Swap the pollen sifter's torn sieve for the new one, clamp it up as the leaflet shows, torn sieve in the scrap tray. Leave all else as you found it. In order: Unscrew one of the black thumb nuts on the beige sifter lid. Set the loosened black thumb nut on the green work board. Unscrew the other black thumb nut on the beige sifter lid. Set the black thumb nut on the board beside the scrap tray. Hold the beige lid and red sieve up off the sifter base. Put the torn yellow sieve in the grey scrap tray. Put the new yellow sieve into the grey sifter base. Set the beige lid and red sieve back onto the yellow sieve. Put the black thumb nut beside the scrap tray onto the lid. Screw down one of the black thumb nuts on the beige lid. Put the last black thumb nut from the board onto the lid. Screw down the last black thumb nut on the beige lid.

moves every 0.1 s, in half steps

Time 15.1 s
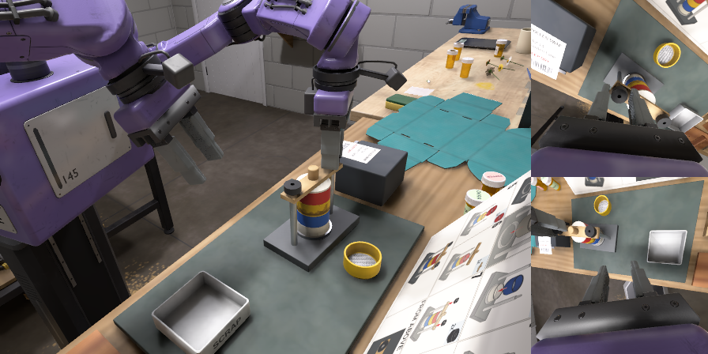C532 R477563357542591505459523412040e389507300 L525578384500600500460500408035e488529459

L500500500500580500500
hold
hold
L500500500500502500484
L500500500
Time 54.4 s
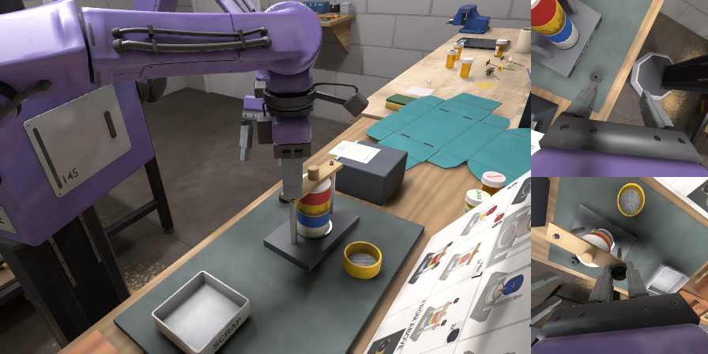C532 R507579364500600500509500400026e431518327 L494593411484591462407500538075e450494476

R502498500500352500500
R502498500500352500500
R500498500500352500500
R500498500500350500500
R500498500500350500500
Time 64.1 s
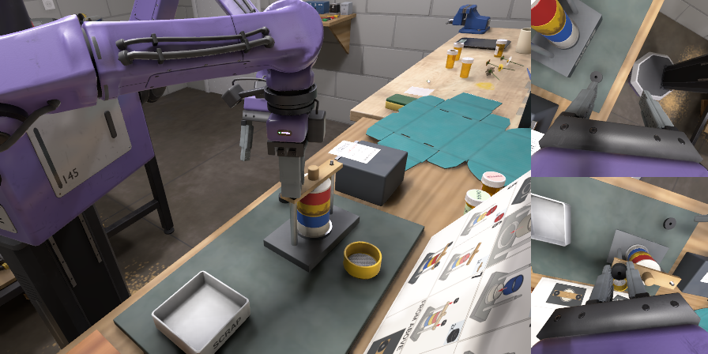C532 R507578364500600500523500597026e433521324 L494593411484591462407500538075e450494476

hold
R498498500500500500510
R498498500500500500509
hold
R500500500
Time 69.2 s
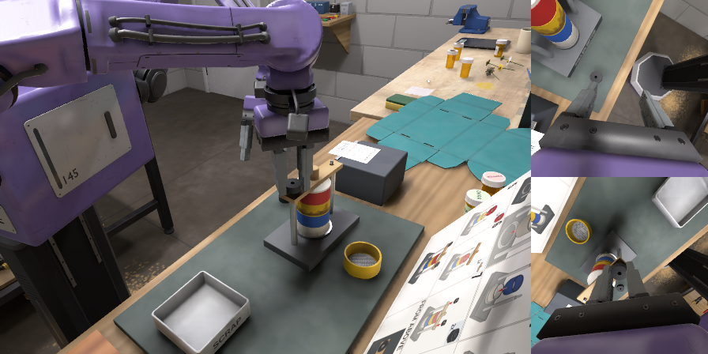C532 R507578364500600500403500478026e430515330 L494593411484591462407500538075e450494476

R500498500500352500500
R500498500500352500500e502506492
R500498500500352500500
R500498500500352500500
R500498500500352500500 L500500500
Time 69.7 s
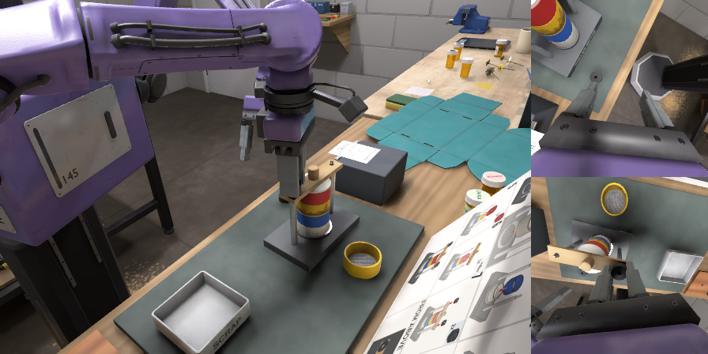C532 R507578364500600500478500402026e431517328 L494593411484591462407500538075e450494476

R500498500500352500500
R500498500500350500500
R500498500500350500500
R500498500500352500500
R500498500500352500500
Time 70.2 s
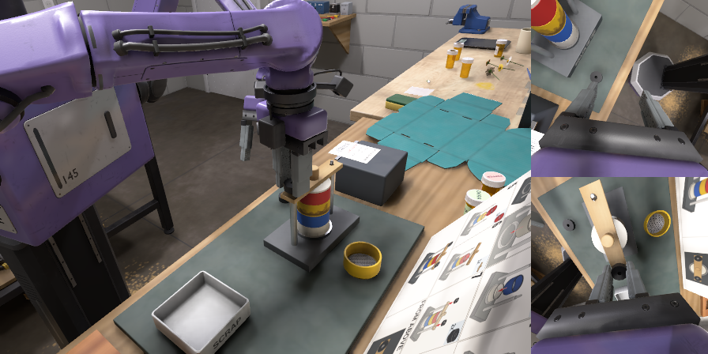C532 R507578364500600500573500431026e432519326 L494593411484591462407500538075e450494476

R500498500500352500500e502502498
R500498500500352500500
R500498500500352500500
R500498500500352500500
R500498500500352500500
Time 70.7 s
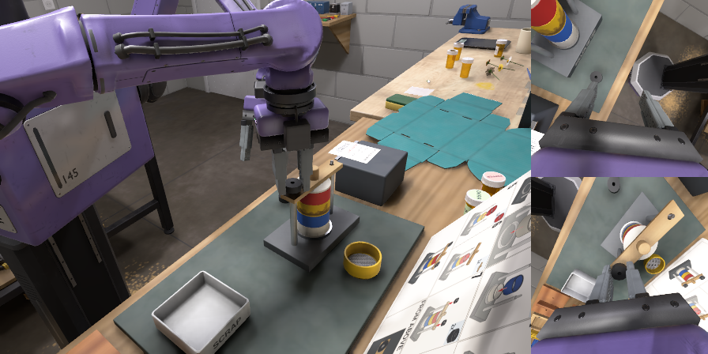C532 R507578364500600500596500527026e432520325 L494593411484591462407500538075e450494476

R500498500500352500500
R500498500500352500500
R500498500500350500500
R500498500500376500500
R500498500500420500500
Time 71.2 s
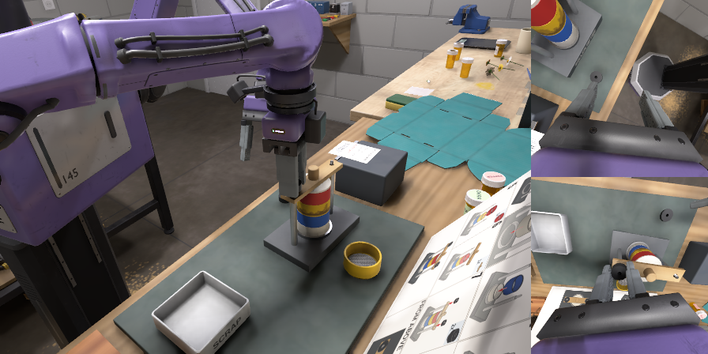C532 R507578364500600500532500595026e433521324 L494593411484591462407500538075e450494476

hold
R500498500500488500500
hold
hold
R500498500500500500510
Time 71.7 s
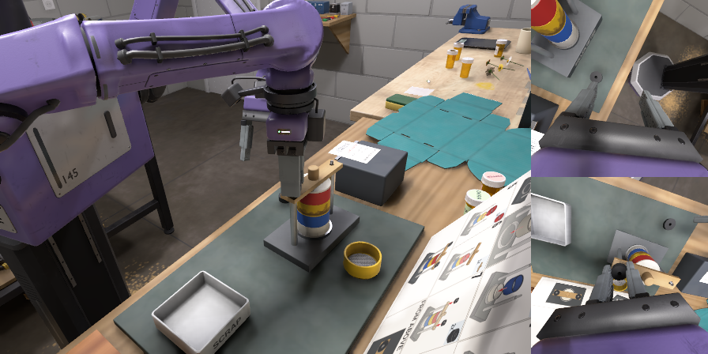C532 R507578364500600500522500597027e433521324 L494593411484591462407500538075e450494476

R500498500500500500509
hold
hold
R500500500500508500500
R500500500500546500500
R500500500500590500500e498492506
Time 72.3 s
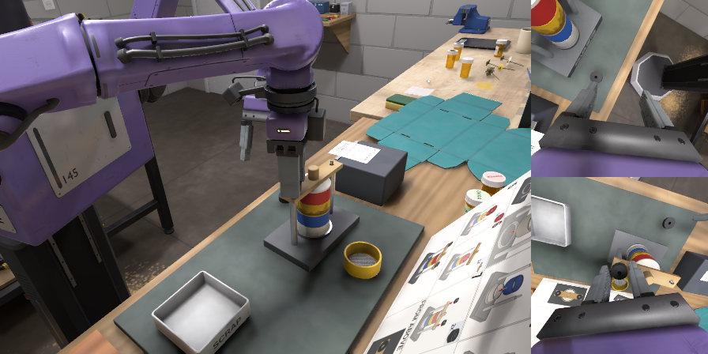C532 R507577364500600500528500596035e433521324 L494593411484591462407500538075e450494476

R498500500500626500500
R498500500500642500500
R498502500500646500500
R500500500500648500500
R500500500500648500500
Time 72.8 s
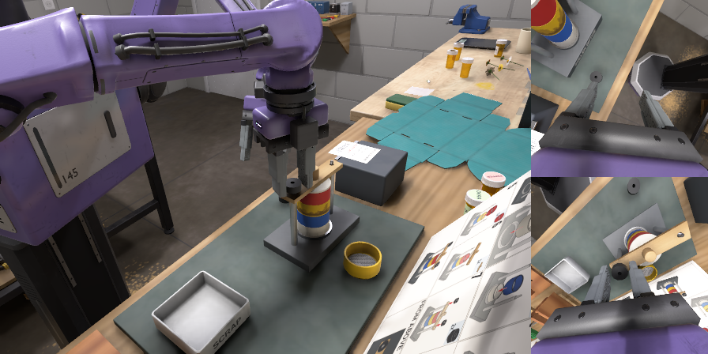C532 R507578364500600500594500535035e432520325 L494593411484591462407500538075e450494476

R500500500500648500500
R500500500500648500500e496492508
R500500500500648500500
R500500500500648500500
R500500502500648500500
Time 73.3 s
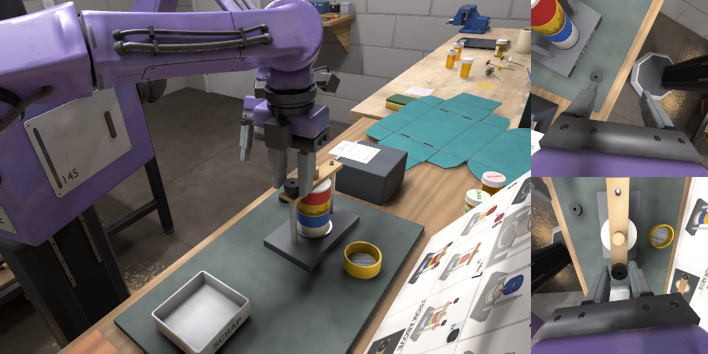C532 R507578364500600500579500438035e432519326 L494593411484591462407500538075e450494476

R500500500500648500500
R500500500500648500500
R500500500500648500500
R500500500500648500500e496488512
R500500500500648500500
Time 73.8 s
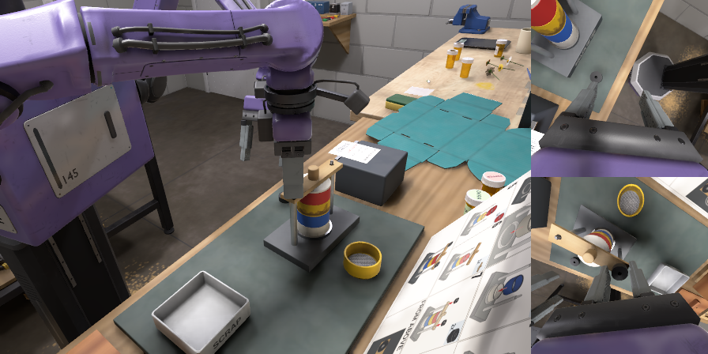C532 R507578364500600500488500401035e431518327 L494593411484591462407500538075e450494476

R500500500500648500500
R498500500500648500500
R498500500500648500500
R500500500500648500500
R500500500500648500500
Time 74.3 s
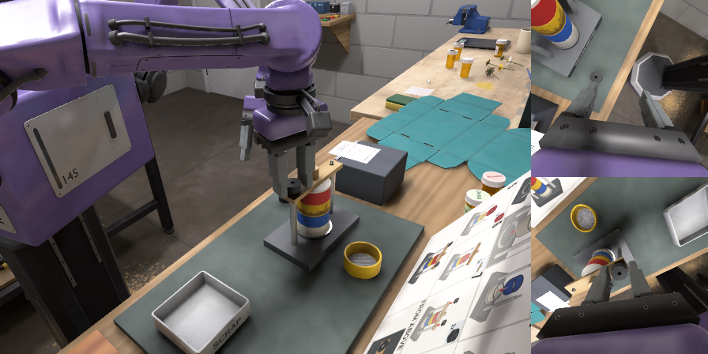C532 R507578364500600500409500459035e430515329 L494593411484591462407500538075e450494476

R500498500500648500500e495486520
R500498500500648500500
R500500500500648500500
R500500500500648500500
R500500500500648500500
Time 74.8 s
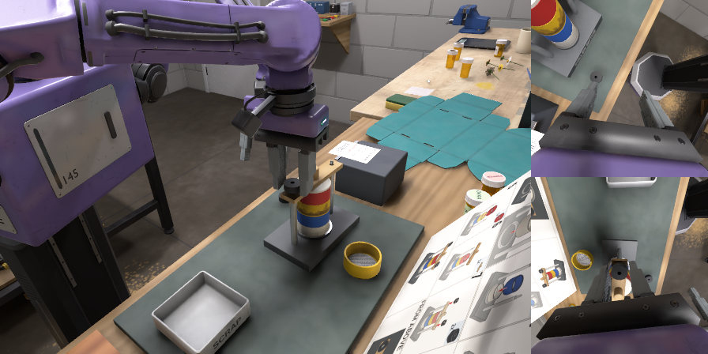C532 R507578364500600500418500557035e429513333 L494593411484591462407500538075e450494476

R500500500500642500500
R500500500500604500500
hold
hold
R498500500500504500484
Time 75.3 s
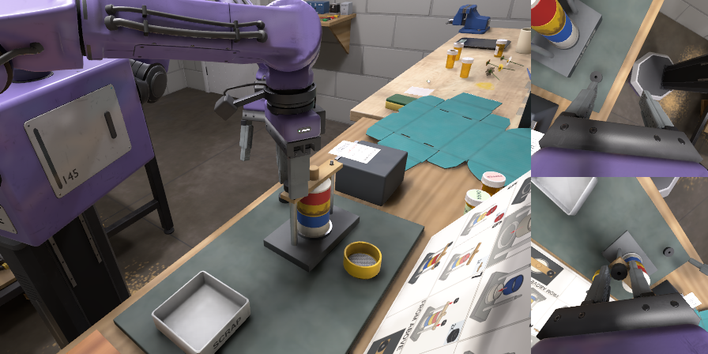C532 R507578364500600500470500596035e429512335 L494593411484591462407500538075e450494476

hold
hold
hold
R500500500500492500492
R500500500500456500500
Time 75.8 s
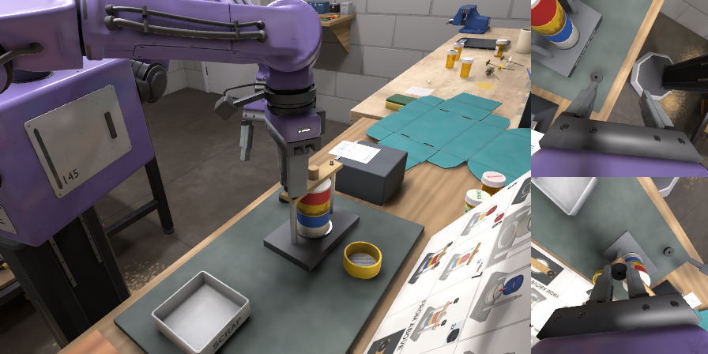C532 R507578364500600500469500595026e429512335 L494593411484591462407500538075e450494476

R498500500500412500500
R498500500500376500500
R500498500500360500500e505508486
R500498500500356500500
R500498500500354500500
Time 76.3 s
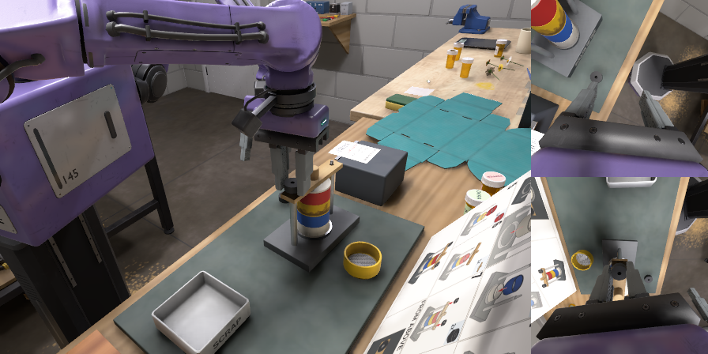C532 R507578364500600500408500539026e429513332 L494593411484591462407500538075e450494476

R500498500500354500500
R500498500500354500500
R500498500500354500500
R500498500500354500500
R500498500500354500500
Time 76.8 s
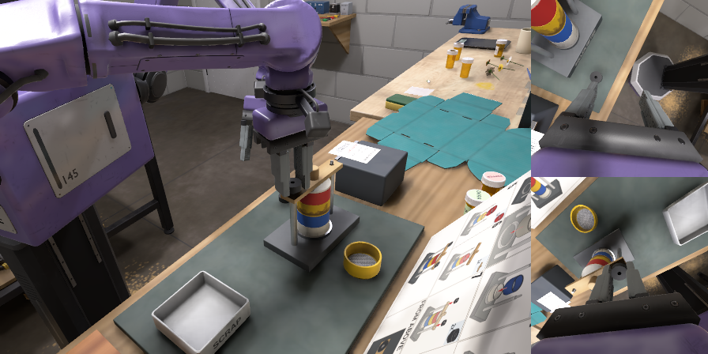C532 R507578364500600500418500443026e430516329 L494593411484591462407500538075e450494476

R500498500500354500500e504506494
R500498500500354500500
R500498500498354500500
R500498500500354500500
R502498500500354500500
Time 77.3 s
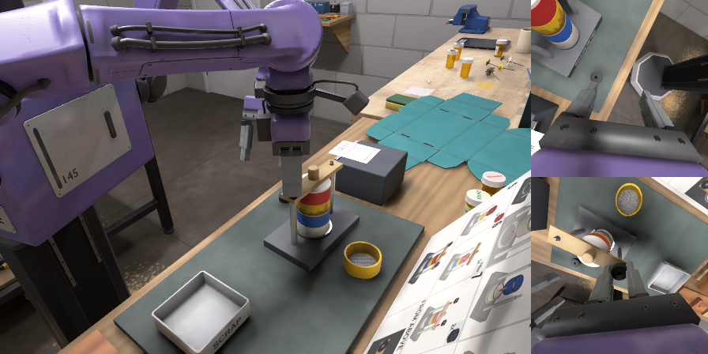C532 R507578364500600500505500400026e431517327 L494593411484591462407500538075e450494476

R502498500500354500500
R502498500500354500500
R502498500500354500500
R502498500500354500500
R500498500500354498500
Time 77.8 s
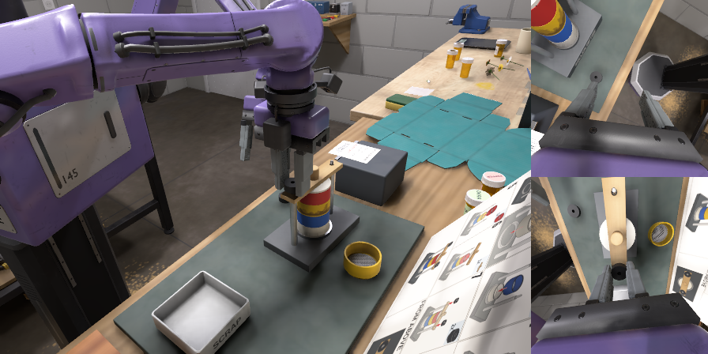C532 R507578364500600500582500443026e432519326 L494593411484591462407500538075e450494476

R500498502500354498500e500500498
R500498502500354500500
R500498502500354500500
R500498502500354500500
R500498502500360500500
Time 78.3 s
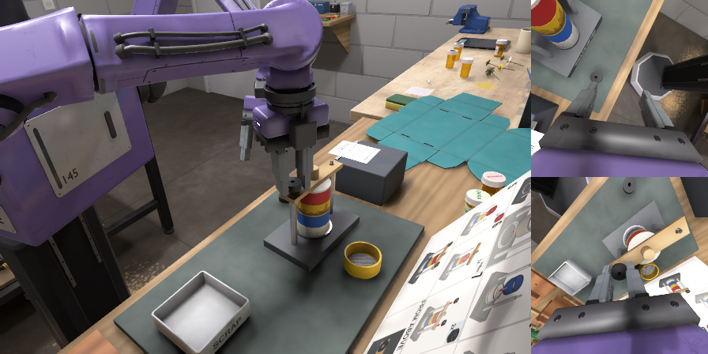C532 R507577364500600500588500548026e432520325 L494593411484591462407500538075e450494476

R500496500500398500500
R500494500500442500500
hold
hold
hold
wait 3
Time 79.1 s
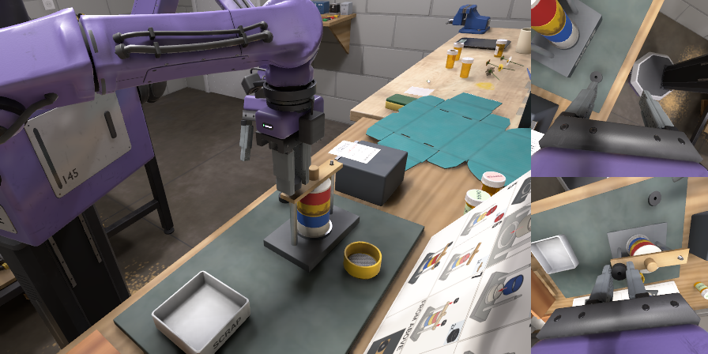C532 R507577364500600500566500575026e432520325 L494593411484591462407500538075e450494476

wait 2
R496484498
R490470490500504500500
R471478467500516500500
R450504442500530500500
R439542429500542500500
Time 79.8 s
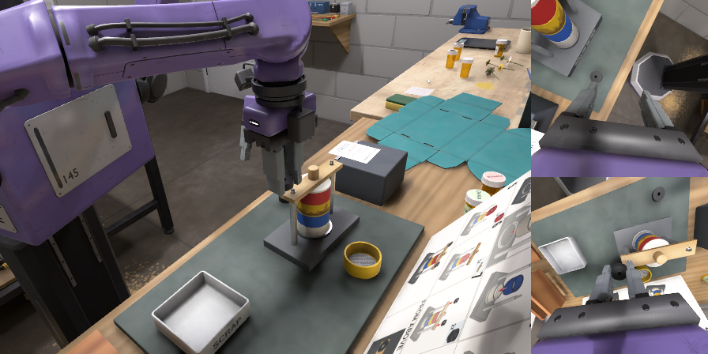C532 R502575359501600500573500569026e429518321 L494593411484591461407500538075e450494476

R441570429500546502500
R454598446500546502500e473522437
R469616465500546502500e490532454
R479622479500544500500
R485618483500540500500 L502498498
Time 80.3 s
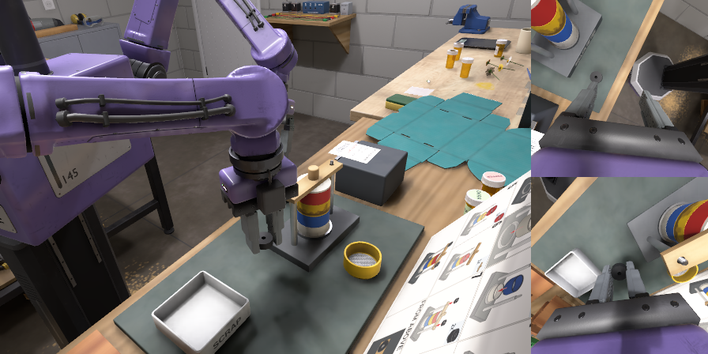C532 R495592350500600499589500545026e424523308 L494593411484591462407500538075e450494476

R489600488500528500500 L515480475
R492578492500518500500 L528458447
R494556496 L543438424
R498538498 L552428412
R500522498 L556428404
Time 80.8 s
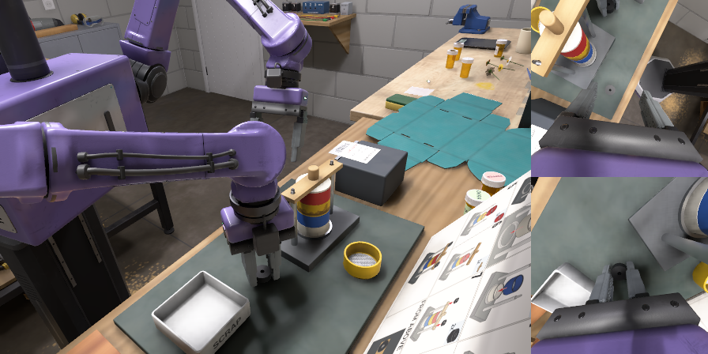C532 R493609348500600499595500532026e426529305 L501583399484591462407500538075e452494469

R500510500500500500520 L558430398
L560436394
L560442394
L554452402
L545462418
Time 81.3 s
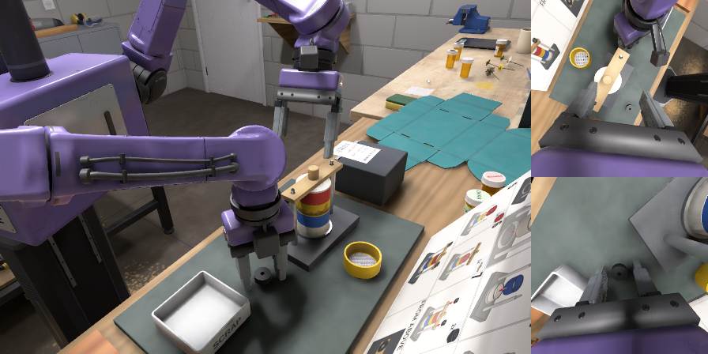C532 R493610348500600499595501532046e426529305 L513571379484591462408500538075e460498454

L530476445
hold
hold
hold
hold
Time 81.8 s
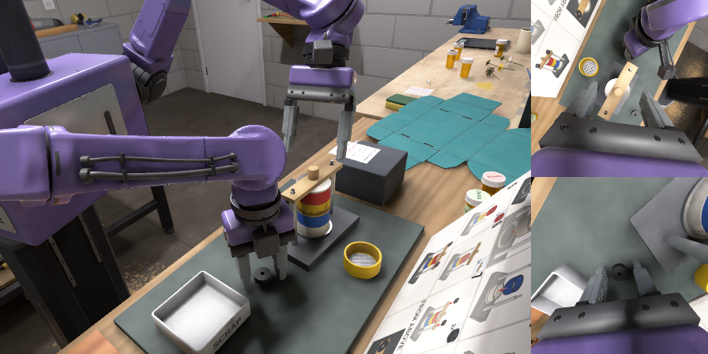C532 R493610348500600499595501533046e426529305 L516569374484591462407500538075e463501449

hold
R500466500502506498500
R500434500502512496500
R502418502504526492500
R502430502506536490500
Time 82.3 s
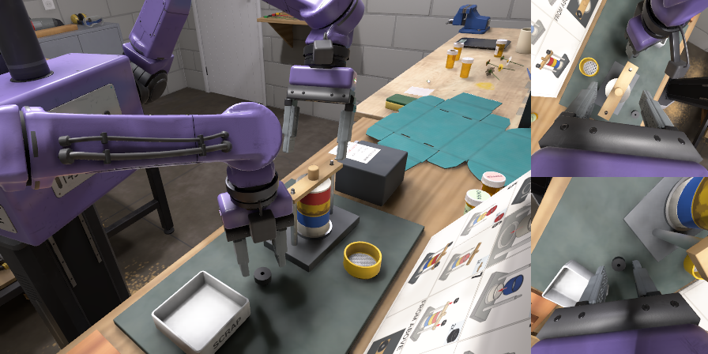C532 R493601348502600501597498525046e423526304 L516569374484591462407500538075e463501449

R504450504508544488500
R506462502510548488526
R506470502510548488500
R504474504512548489500
R504476504512548489500
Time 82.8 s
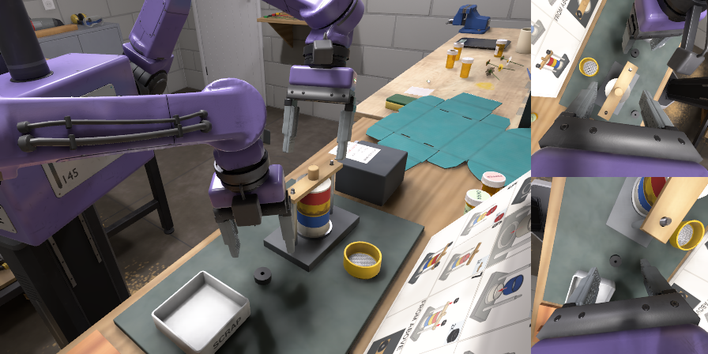C532 R494593349512599506599489492072e419524301 L516569374484591462407500538075e463501449

R504476504514548491500
R504478502514548491500
R504478502516548491500
R504478504516548491500
R504478504518546491500
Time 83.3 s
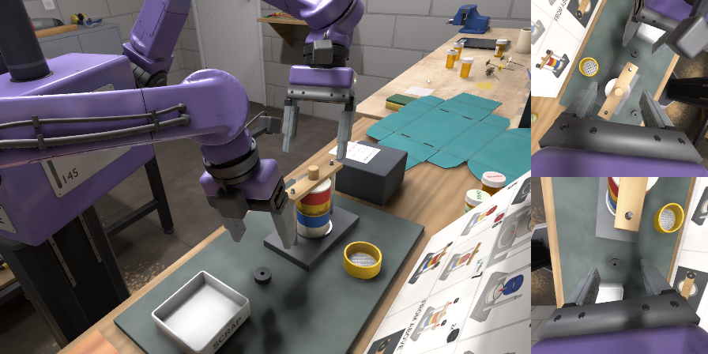C532 R495589349521597511590485458072e415524298 L516569374484591462407500538075e463501449

R504478504518546493500
R504480504520546493500
R506478502520546493500
R506478504520546493500 L500506500
R506478504522546493500 L500536500
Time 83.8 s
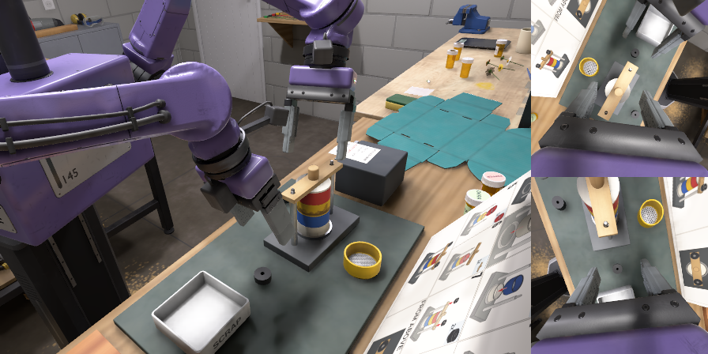C532 R496584350530594516571489430072e411525295 L516570374484591462407500538075e463501449

R504478504522546495500 L500572500
R504480504524544495500e478498489 L500588502
R506480502524542495500 L500584500
R504486502518530497500 L500562500
L498544500
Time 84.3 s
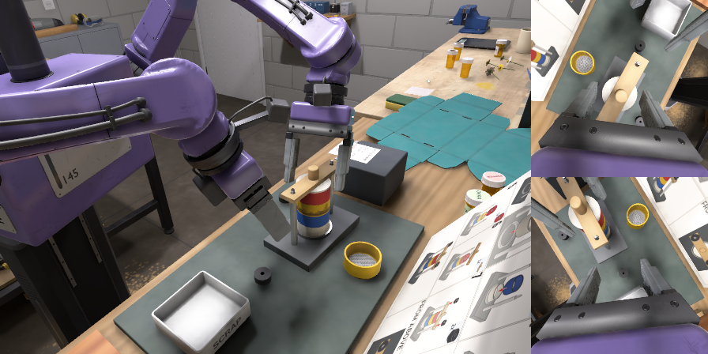C532 R497581351538590520548500412072e407525293 L516585374484591462407500538075e466504447

L500524502
hold
hold
hold
L500500500500500500475
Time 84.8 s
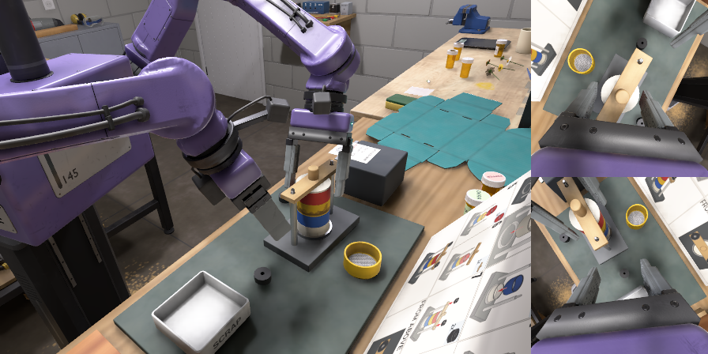C532 R497580351538590521547500412072e407525292 L516587374484591462407500538074e467505447

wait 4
L500500500500500500492
hold
hold
L500480500
L500458502
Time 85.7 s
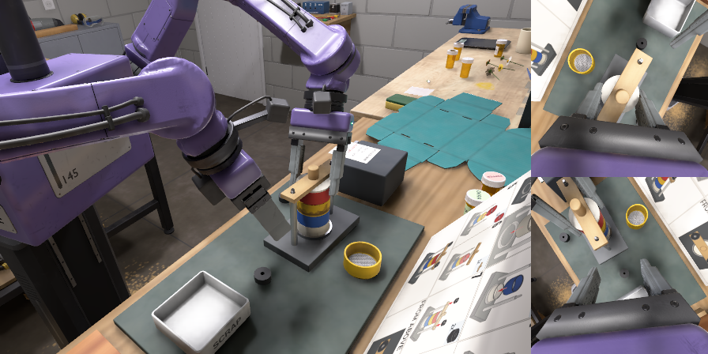C532 R497581351538590521547500412072e407525292 L516586374484591462407500538057e467505447

L500422508
R502498504 L497398522
R515488523 L496392556e470468557
R534478543498500502500 L494402590
R553470566 L495416618
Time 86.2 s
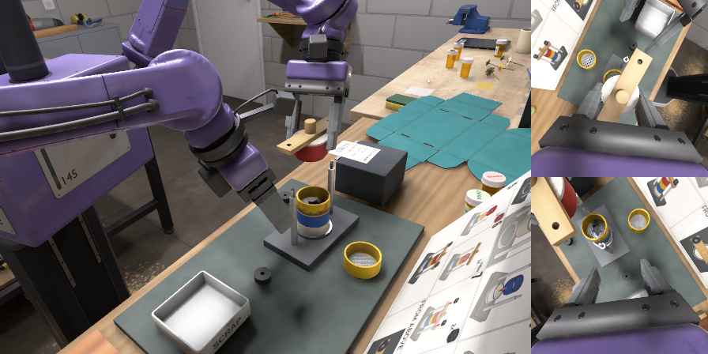C532 R499579353538590521547500412072e409524294 L515569380485591462407501538057e461499455

R565466581498500504500 L497426628
R568462587498502504500 L495436620
R567462583 L494446602
R559466573498500502500 L493466566
R548472560 L497482536
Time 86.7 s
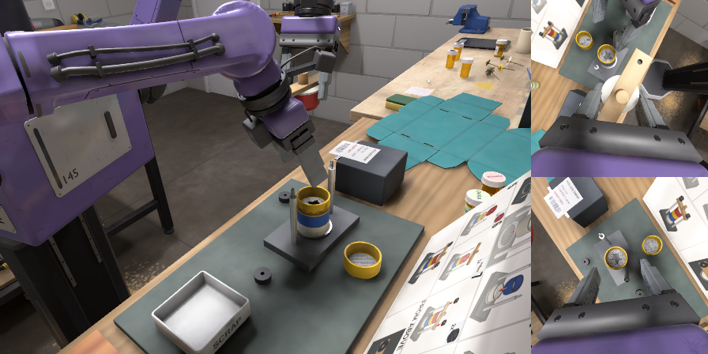C532 R513572370535592519547500412072e424520310 L514556403485591461407501538057e454495470

R532482539500500500500
hold
hold
hold
hold
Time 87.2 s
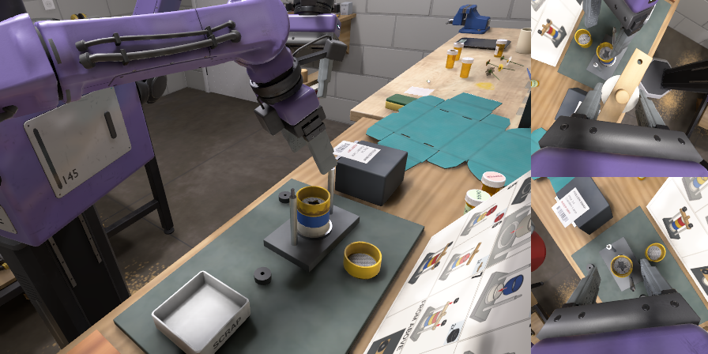C532 R516570374535592519546500411072e427520316 L514556404484591462407500538057e453495471

hold
R500534502
R500568500
R498594500
R500596500500498500500
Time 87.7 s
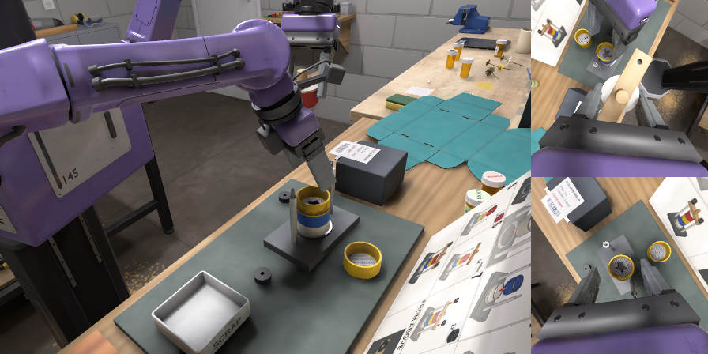C532 R516580374535592519546500411072e429523314 L514556404484591462407500538057e453495471

R500580500
R500564500
R498544500
R498530500
R498518500
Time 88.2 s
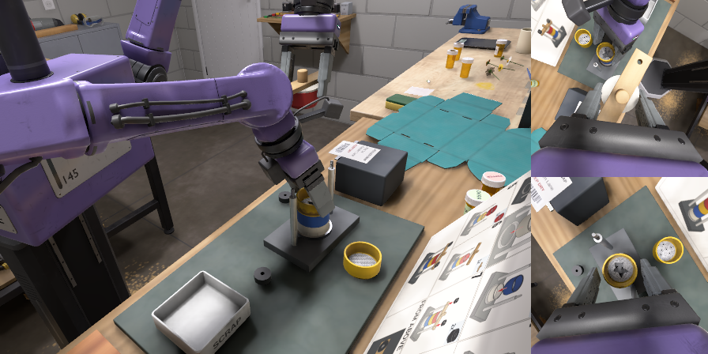C532 R516591374535592519547500412072e431528313 L514556404484591462407500538057e453495471

hold
hold
R500500500500500500478
hold
hold
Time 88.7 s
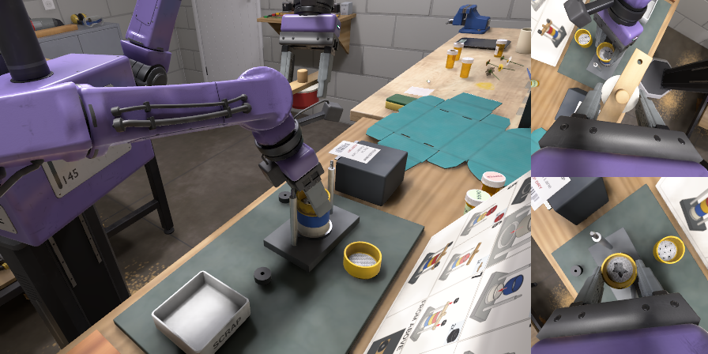C532 R516592374535592519547500412057e431528313 L514556404484591462407500538057e453495471

hold
R500500500500500500493
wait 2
R500480500
R500456500
R500418500
R496394496500502500500
R481382483500504500500
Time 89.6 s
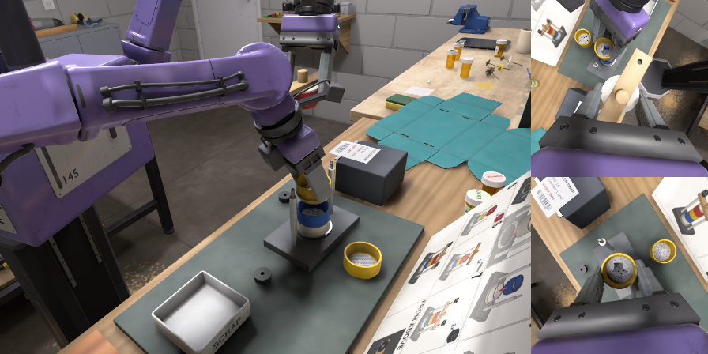C532 R516582374535592519547500412057e429525314 L514556404484591462407500538057e453495471

R463388466500510502500
R440412443500514502500
R421444425500520502500e416462444
R411488414500522502500
R408526410500522502500
